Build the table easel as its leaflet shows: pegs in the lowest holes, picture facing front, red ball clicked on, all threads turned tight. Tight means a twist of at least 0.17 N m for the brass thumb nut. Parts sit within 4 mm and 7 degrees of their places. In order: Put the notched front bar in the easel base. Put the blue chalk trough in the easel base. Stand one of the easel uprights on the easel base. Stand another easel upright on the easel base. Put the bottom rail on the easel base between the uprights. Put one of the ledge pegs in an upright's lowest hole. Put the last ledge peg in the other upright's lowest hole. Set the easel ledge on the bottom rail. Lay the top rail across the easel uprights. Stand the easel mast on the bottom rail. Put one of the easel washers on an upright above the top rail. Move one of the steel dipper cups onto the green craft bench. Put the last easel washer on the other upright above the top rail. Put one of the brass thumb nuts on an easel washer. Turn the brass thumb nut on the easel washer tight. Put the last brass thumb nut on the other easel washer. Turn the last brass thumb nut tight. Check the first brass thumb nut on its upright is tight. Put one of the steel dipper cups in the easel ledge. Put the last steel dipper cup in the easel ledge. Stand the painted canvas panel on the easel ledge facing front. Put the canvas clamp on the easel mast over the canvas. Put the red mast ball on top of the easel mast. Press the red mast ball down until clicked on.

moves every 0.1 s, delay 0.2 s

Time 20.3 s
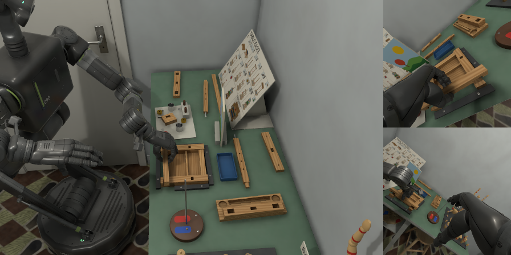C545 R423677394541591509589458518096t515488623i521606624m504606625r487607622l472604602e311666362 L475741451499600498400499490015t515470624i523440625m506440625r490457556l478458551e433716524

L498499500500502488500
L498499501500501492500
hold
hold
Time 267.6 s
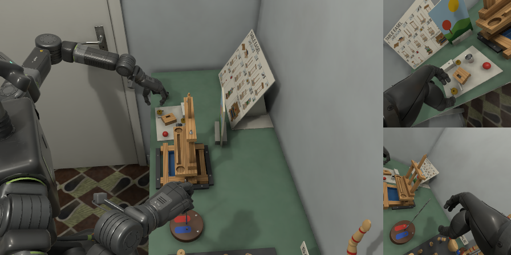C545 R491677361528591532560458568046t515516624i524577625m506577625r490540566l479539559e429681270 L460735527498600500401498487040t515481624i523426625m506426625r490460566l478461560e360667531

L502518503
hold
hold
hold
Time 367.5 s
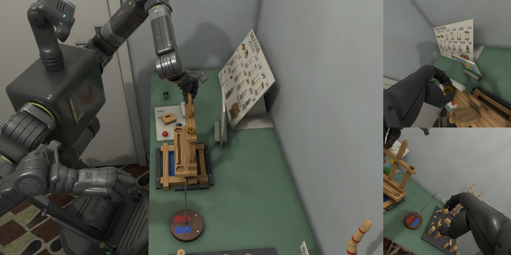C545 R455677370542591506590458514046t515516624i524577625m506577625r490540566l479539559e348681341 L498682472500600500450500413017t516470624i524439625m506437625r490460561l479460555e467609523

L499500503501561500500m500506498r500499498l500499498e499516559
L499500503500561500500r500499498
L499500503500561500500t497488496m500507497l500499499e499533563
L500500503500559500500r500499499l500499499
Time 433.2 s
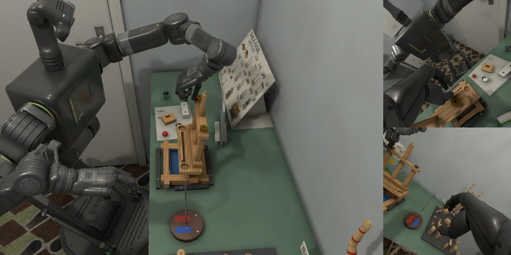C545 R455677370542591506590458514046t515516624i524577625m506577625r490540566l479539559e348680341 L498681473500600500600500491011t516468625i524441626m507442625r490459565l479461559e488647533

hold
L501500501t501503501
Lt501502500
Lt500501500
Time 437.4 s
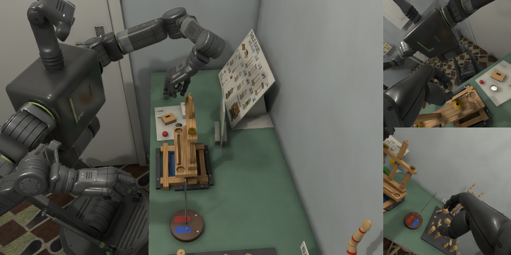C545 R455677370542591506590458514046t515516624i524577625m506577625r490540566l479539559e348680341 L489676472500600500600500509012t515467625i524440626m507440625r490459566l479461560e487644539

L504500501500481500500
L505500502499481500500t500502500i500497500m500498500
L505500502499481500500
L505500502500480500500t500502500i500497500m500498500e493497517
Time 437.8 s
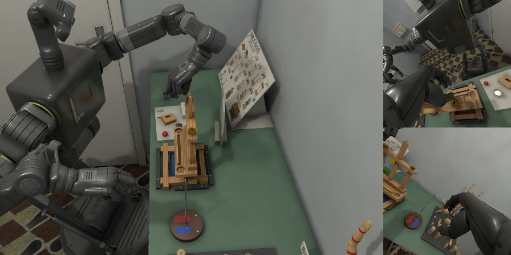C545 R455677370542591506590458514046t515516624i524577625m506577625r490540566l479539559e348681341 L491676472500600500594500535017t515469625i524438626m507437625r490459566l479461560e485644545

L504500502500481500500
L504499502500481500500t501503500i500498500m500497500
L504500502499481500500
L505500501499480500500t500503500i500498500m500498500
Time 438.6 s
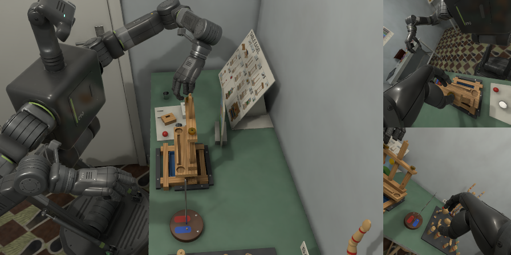C545 R455677370542591506590458514046t515516624i524577625m506577625r490540566l479539559e348681341 L494676473500600500563500578027t515474625i524432626m507432625r490459566l479461560e480643557

L505500501500481500500t500502500
L505500502499481500500t500503500i500497500m500498500
L505500501499481500500
L504500501500481500500t500503500i500498500m500498500e491493510
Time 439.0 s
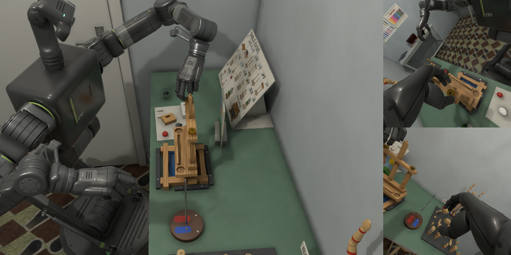C545 R455677370542591506590458514046t515516624i524577625m506577625r490540566l479539559e348680341 L496677473499600500541500591032t515476624i524429626m507429625r490459566l479461560e477642562

L504500501500481500500
L503499501500484499500
L502499501
L501499501500497500500
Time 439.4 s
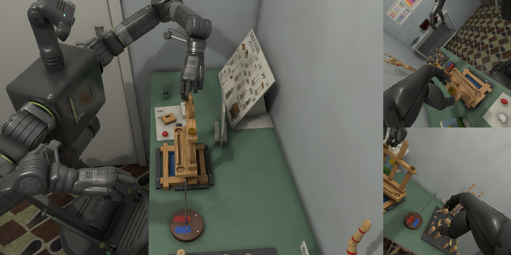C545 R455677370542591506590458514046t515516624i524577625m506577625r490540566l479539559e348680341 L498677473499600500516500599037t515479624i524427626m507427625r490459566l479461560e474640566

hold
hold
hold
hold
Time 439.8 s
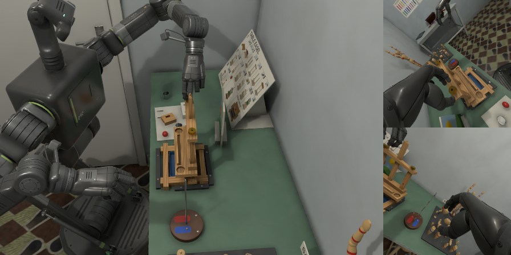C545 R455677370542591506590458514046t515516624i524577625m506577625r490540566l479539559e348680341 L498677473500600500507500600038t515480624i524427626m507427625r490459566l479461560e473639567

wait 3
L500504500
L499509500
L499511500
L500509500
L501508501500500499500
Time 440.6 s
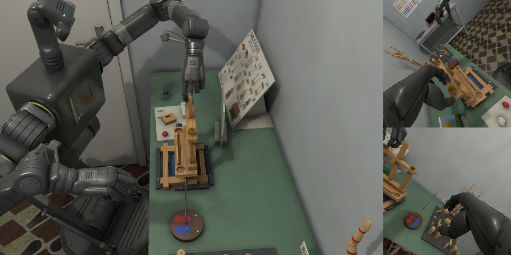C545 R455677370542591506590458514046t515516624i524577625m506577625r490540566l479539559e348680341 L498678473500600500508500600038t515480624i524427626m507427625r490459566l479461560e473640568

L500507501
L500504501
hold
hold
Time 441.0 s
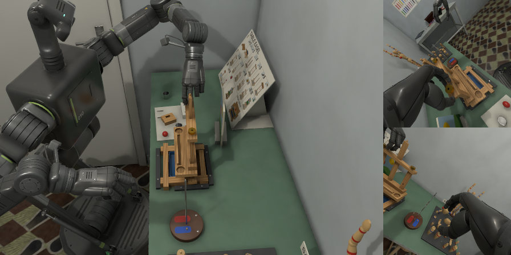C545 R455677370542591506590458514046t515516624i524577625m506577625r490540566l479539559e348680341 L498682473500600500508500600038t515480624i524427626m507427625r490459566l479461560e473642568

Lt500493500i500507500m500506500
Lt500488500i500513500m500511500
Lt500496500i500504500m500503500
L500500501t501493499i499504499m499503499r500500499l500500499
Lt501490497i499505498m499505498r500500497l500500497
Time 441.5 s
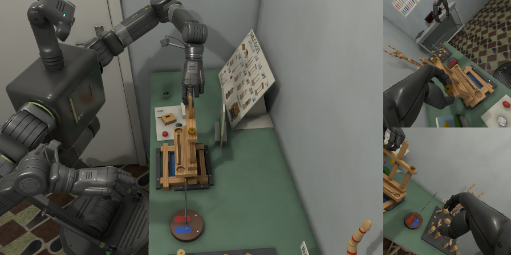C545 R455677370542591506590458514046t515516624i524577625m506577625r490540566l479539559e348680341 L498682473500600500508500600026t515474625i524433626m507433626r490459566l479461560e474642568

Lt501485496i499508498m499508498l501500497
Lm500507498r500500497
Lr500500497l501499498
Li499506498l501500498
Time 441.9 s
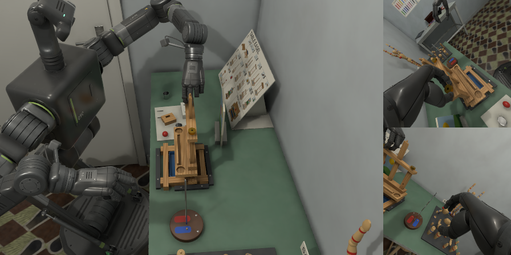C545 R455677370542591506590458514046t515516624i524577625m506577625r490540566l479539559e348680341 L498682473500600500508500600017t515468624i524437625m506435625r490459563l479461557e473642568

Lr500500497l500500498
Lm500507497l500500498
Lr500499497l500500498
hold
Lr500499498l500499498
hold
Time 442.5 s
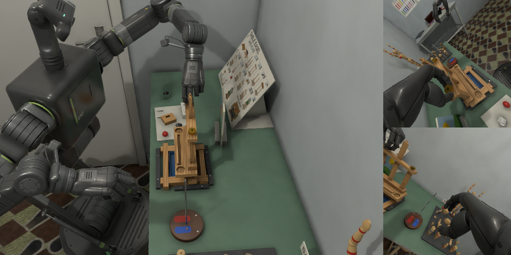C545 R455677370542591506590458514046t515516624i524577625m506577625r490540566l479539559e348680341 L498682473500600500508500600016t515468624i524438625m506436625r490459559l479460553e473642568

Lr499499498
hold
Lr499499499l500499499
Lt501485495i499507498m499508497r500499500l500499500
Lt503475490i498512496m499513495
L500499501500501500500t504468485i497516494m499517493
L501499501500506500500
L501499501500512500500t504468485i498517494m500517492
L501499501500516501500
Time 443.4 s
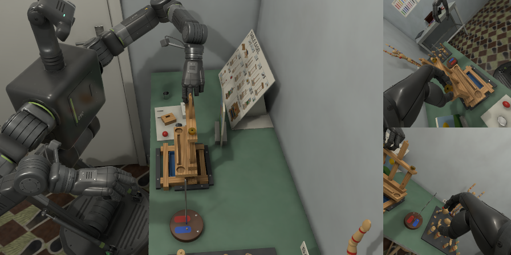C545 R455677370542591506590458514046t515516624i524577625m506577625r490540566l479539559e348680341 L498682473500600500508500600015t515467623i523438625m506436625r490457556l478458551e474642568

L500499501500516500500t502469485r500500499e507502490
L500499501500511500500
L500499501500505500500
Lt497469486
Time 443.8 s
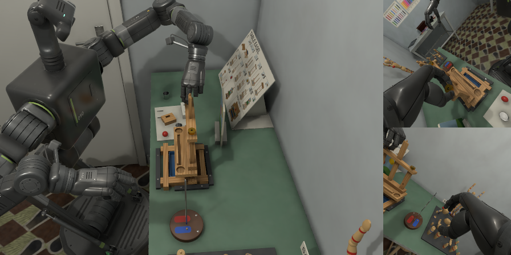C545 R455677370542591506590458514046t515516624i524577625m506577625r490540566l479539559e348681341 L498682473500600500526500597014t519466623i524437625m507437625r490457556l478458551e476644565

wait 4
Lt495469485m499515493
hold
hold
L500499501500509500500
L500499501500517500500
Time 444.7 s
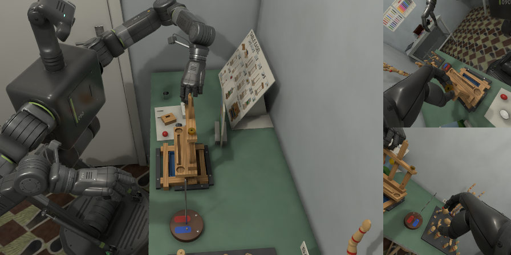C545 R455677370542591506590458514046t515516624i524577625m506577625r490540566l479539559e348681341 L498682473500600500530500596014t519466623i524437625m506437625r490457556l478458551e476643565

L501500501500515500500
Lt494469485
L500499501
hold
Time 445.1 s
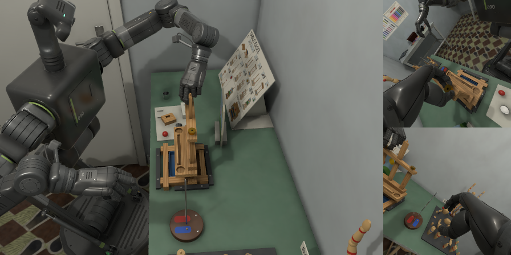C545 R455677370542591506590458514046t515516624i524577625m506577625r490540566l479539559e348681341 L498682473500600500543500590013t519466623i525439625m505437624r490457556l478458551e478645562

hold
Lt493470486i497515494m500516493
hold
L501499500
hold
Lt492470485m501517492
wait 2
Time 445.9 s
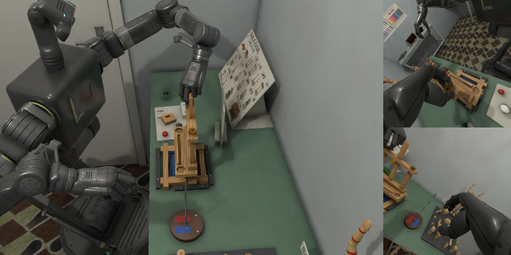C545 R455677370542591506590458514046t515516624i524577625m506577625r490540566l479539559e348681341 L498682473500600500544500590012t519466623i525440625m505437625r490457556l478458551e479645562

hold
Lt491470486i496513495m500516493
hold
hold
Lt491470486
hold
Lt490471486i498512495m500516493
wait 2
Li497510496m499515493
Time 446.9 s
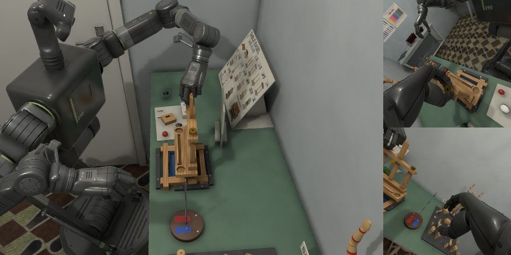C545 R455677370542591506590458514046t515516624i524577625m506577625r490540566l479539559e348681341 L498682473500600500544500590013t517467624i524441624m507436625r490457556l478458551e479645562

Lt496483494i498506498m499510496
Lt499497499i500501499m500502499
Lt500501500i501500500m501500500
Lt499501500i500499500m501499500
Lt499501500i500498500m501498500
Lt499502500i500498500m500497500
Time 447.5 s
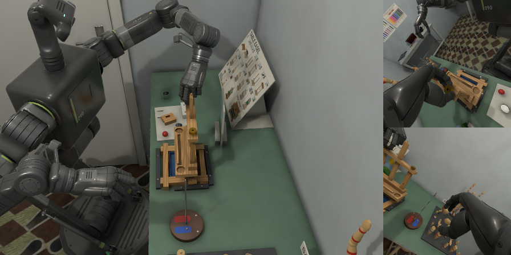C545 R455677370542591506590458514046t515516624i524577625m506577625r490540566l479539559e348681341 L498682473500600500544500590017t519469624i525439625m506435625r490457556l478458551e479645561

Lt498508500i500492500m500493500r500501502l500501502
Lt496511500i499491501m500492500r500501504l501502503
Lt497508500i500492501m500496500r500503505l501502506
Lt498503500i499496500r500501506
Ll500500503
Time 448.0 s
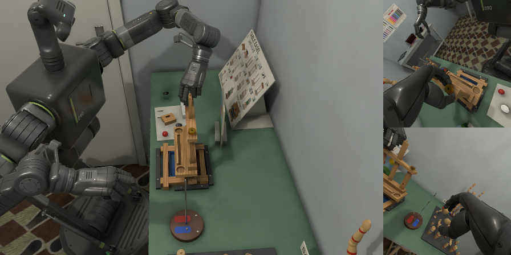C545 R455677370542591506590458514046t515516624i524577625m506577625r490540566l479539559e348681341 L498682473500600500545500589031t517476624i525432625m507428625r490458558l478459553e479645561

Lt500499500r500499503l500500502
L500495501r500500502
L500483501r500500502l500500501e498489497
L496471499500498500500
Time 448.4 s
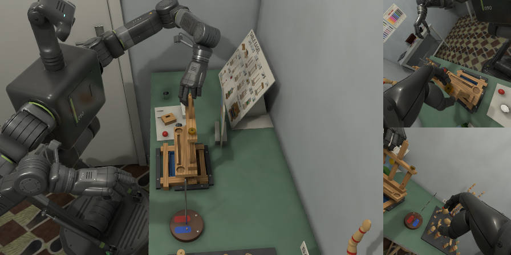C545 R455677370542591506590458514046t515516624i524577625m506577625r490540566l479539559e348681341 L498682473500600500545500589037t515479624i524428625m507427625r490459564l478460558e479645561

L488464496499495500500r500500501
L479464492499490500500t500501500i500499500m499499500l501500501
L471465487498486499500
L469471481498483499500
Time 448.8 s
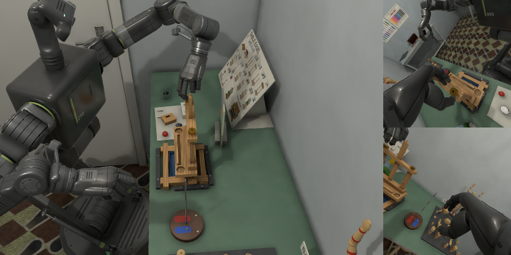C545 R455677370542591506590458514046t515516624i524577625m506577625r490540566l479539559e348680341 L497673472500600500542500591036t515479624i524428625m507427625r490459566l478461559e477640561

L475480473497481500500e490476496
L485490465498481501500e495475485
L497500457499482501500e500476474
L507508453499482501500
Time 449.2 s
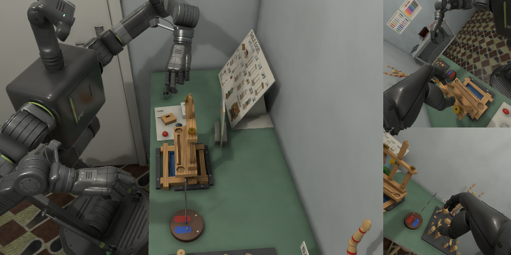C545 R455677370542591506590458514046t515516624i524577625m506577625r490540566l479539559e348680341 L486662465501600497522502598038t515480624i524427625m506426625r490459566l479461560e473632561

L515515454500482500500
L521520458500483500500
L526525464501484500500
L529527471501485501500e506496466
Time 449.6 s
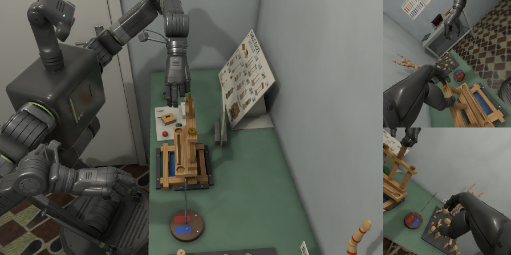C545 R455677370542591506590458514046t515516624i524577625m506577625r490540566l479539559e348681341 L487664447501600497497503600038t515480624i524427625m506426625r490459566l479461560e475624549

L528525479501487501500
L523519487501491500500
L513510494
hold
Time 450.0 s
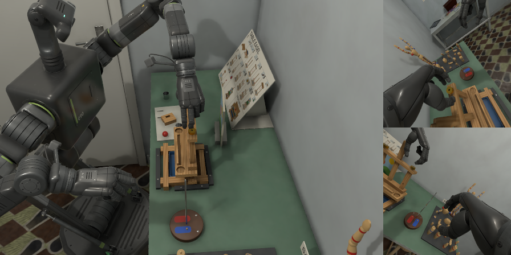C545 R455677370542591506590458514046t515516624i524577625m506577625r490540566l479539559e348681341 L497674435500600499477501597038t515480624i524427625m506426625r490459566l479461560e477622535

hold
hold
hold
hold
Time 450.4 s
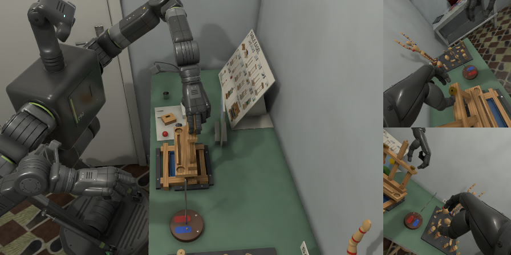C545 R455677370542591506590458514046t515516624i524577625m506577625r490540566l479539559e348680341 L500677433500600500474500596038t515480624i524427625m506426625r490459566l479461560e478623533

hold
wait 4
L501504502500499500500
L501508502
L500510502500499501500
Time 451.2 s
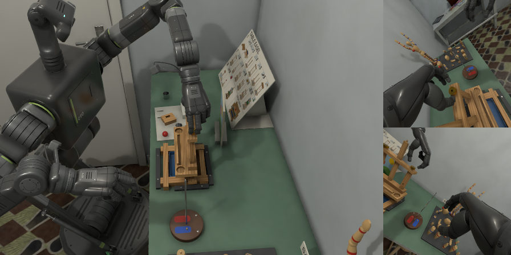C545 R455677370542591506590458514046t515516624i524577625m506577625r490540566l479539559e348681341 L500677433500600500474500597038t515480624i524427625m506426625r490459566l479461560e478623533

L500509502
L500508502
L500507501
L500504501
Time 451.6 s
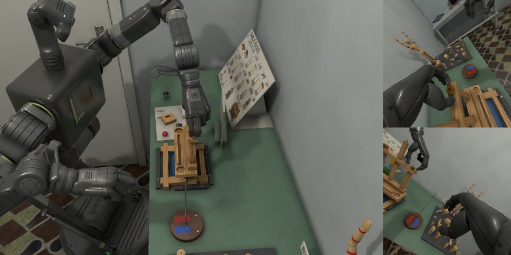C545 R455677370542591506590458514046t515516624i524577625m506577625r490540566l479539559e348681341 L500681433500600500473500596038t515480624i524427625m506426625r490459566l479461560e479624533

hold
hold
Lt500495500i500504500m500506500
Lt500489500i500510500m500511500
Lt500489500i500511500m500512500
